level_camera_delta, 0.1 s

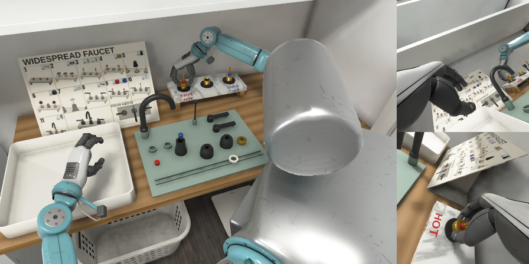R -48 619 944, 1 100 0, -100 1 4, 26, tips 16 26 124, 22 66 125, 4 69 125. L -265 561 508, 16 51 84, 8 84 -53, 40, tips 15 -19 124, 21 -75 125, 4 -74 125. Base. Camera 709, 1 69 73, 100 -2 0

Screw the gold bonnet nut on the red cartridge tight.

R500500500500550501485t501521494i499485495m501492497 L500500500500500500501t500501500i500500500m500500500 B500500500
